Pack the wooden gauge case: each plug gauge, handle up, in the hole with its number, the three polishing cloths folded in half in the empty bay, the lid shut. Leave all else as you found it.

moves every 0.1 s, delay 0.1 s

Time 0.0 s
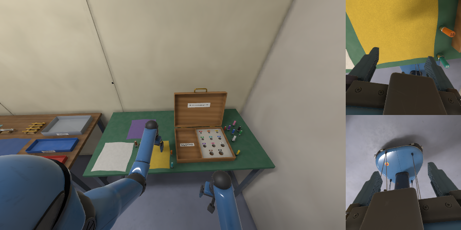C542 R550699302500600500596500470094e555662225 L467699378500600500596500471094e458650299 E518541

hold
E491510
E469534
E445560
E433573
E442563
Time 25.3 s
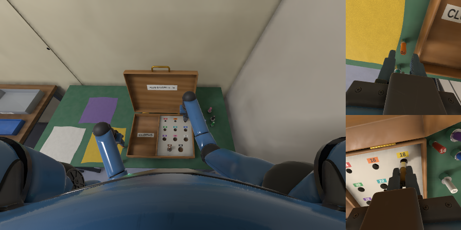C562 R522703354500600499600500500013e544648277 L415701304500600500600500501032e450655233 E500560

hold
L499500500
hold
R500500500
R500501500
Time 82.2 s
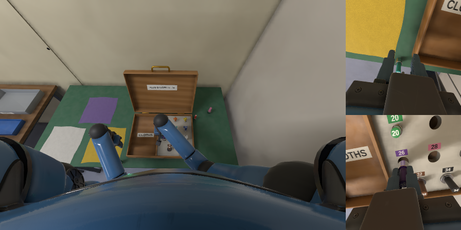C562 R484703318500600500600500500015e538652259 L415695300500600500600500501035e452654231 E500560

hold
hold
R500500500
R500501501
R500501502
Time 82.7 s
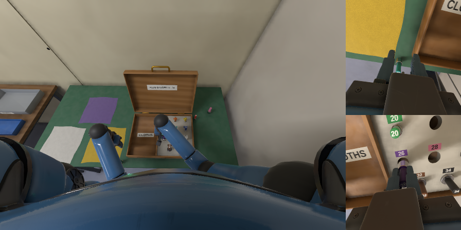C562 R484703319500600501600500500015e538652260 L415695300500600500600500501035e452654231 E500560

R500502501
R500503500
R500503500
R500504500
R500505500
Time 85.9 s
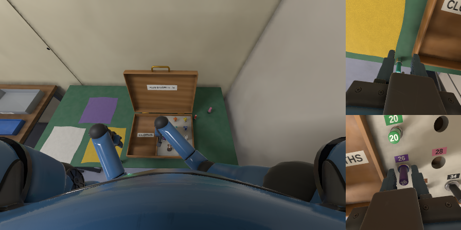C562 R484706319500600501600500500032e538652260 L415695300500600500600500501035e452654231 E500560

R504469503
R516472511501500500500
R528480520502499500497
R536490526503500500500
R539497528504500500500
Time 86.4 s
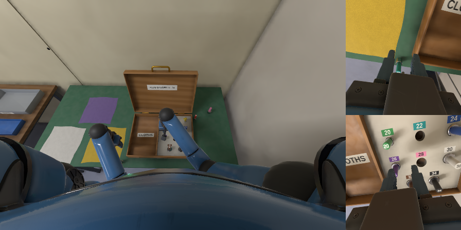C562 R497695329499600504600501501029e541652261 L415695300501600500600499501035e452654231 E500560

R540500529505500499497
R540500529504500499497
R539500528504500500500
R539500529505500500500
R539500529504500499500
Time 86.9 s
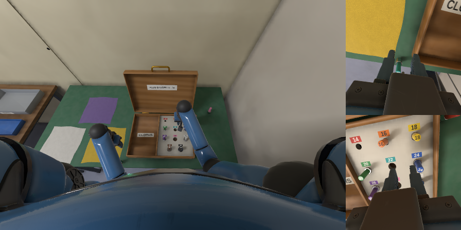C562 R517695343499599511600501501026e546652263 L415695300501600500600499501035e452654231 E500560

R539499529504500499497
R539500528504500500500
R539501527504500500500
R534504525504500499500
R527509520503500499500
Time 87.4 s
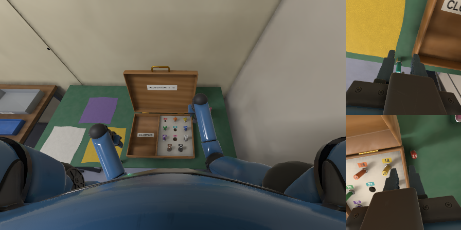C562 R539696359499598518600500501023e550651270 L415695300500600500600500501035e452654231 E500560

R515513511
R505514503
R500509499501500500500
hold
hold
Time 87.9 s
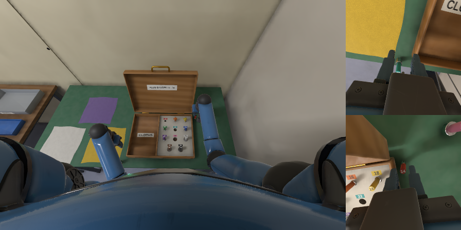C562 R542701361499598519600500501023e551651271 L415695300500600500600500501035e452654231 E500560

hold
hold
R500501501
R500502501
R500503501
R500505500500500499500
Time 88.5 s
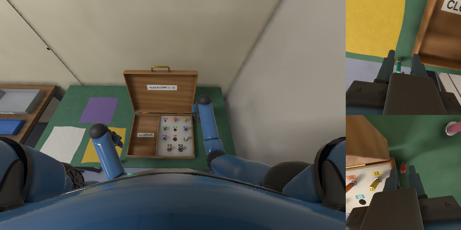C562 R542702362499598519600500501023e551650271 L415695300500600500600500501035e452654231 E500560

R500505500
R499505500
R499505500
R500506500
R500506500
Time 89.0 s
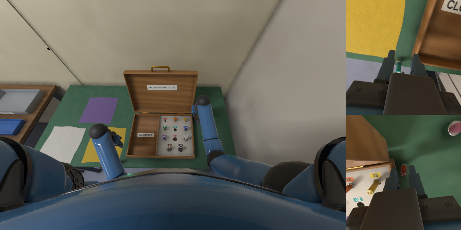C562 R541705362500598519600499501023e551650271 L415695300500600500600500501035e452654231 E500560

R500505500
R500505500
R500505500
R500505500501501500500
R500505500
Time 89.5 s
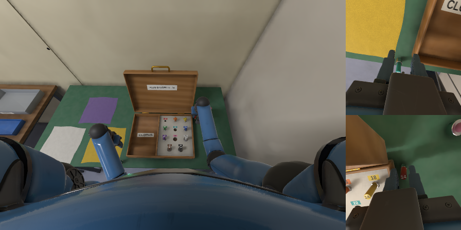C562 R541708362500598520600500501023e551651271 L415695300500600500600500501035e452654231 E500560

R500504500500500500500
R500502500
hold
hold
R500500500500500500477
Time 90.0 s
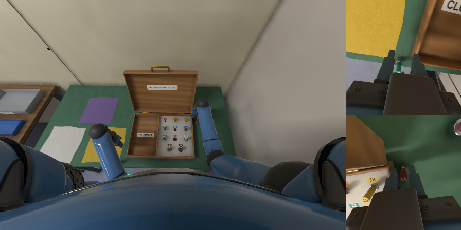C562 R541710362500598520600499501023e551651271 L415695300500600500600500501035e452654231 E500560

hold
hold
hold
hold
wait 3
R500492499
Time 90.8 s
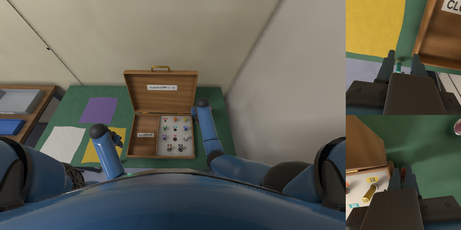C562 R541710362500598520600500501011e551651271 L415695300500600500600500501035e452654231 E500560

R500484500
R500475500
R499467500
R494462499
R486462498
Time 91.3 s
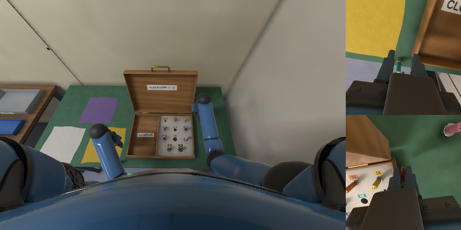C562 R540693362500598520600500500011e550650271 L415695300500600500600500501035e452654231 E500560

R472475497
R459490496
R453497495
R452499494500500501500
R453500494
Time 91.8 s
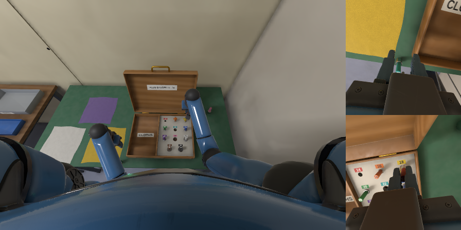C562 R517688359500598520600500500011e544649273 L415695300500600500600500501035e452654231 E500560

R453500494
R453499494
R454500494
R454502495
R457507495
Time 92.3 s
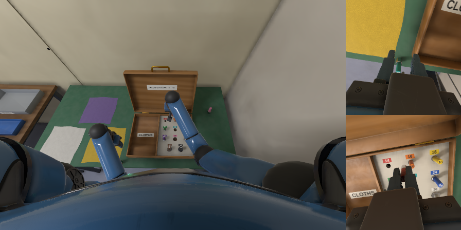C562 R491689355500598520600500500011e534646276 L415695300500600500600500501035e452654231 E500560

R470517496
R485526498
R496525499
R500518499
R501509499
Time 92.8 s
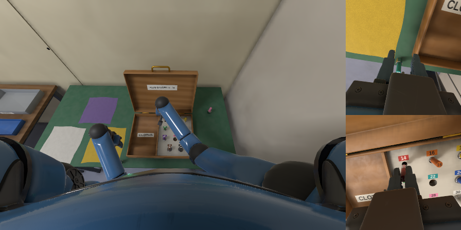C562 R484700354500598520600500500011e530645277 L415695300500600500600500501035e451654231 E500560

hold
R500500500
hold
hold
R500500501
R501501502
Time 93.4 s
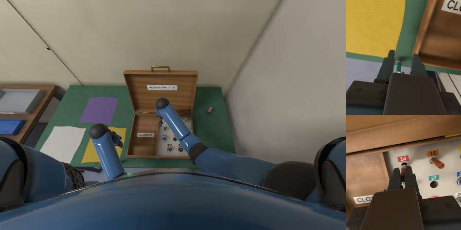C562 R485700354500598520600500500011e530645277 L415695300500600500600500501035e452654231 E500560

R501502502
R500503501
R500504500
R500504499
R500505499
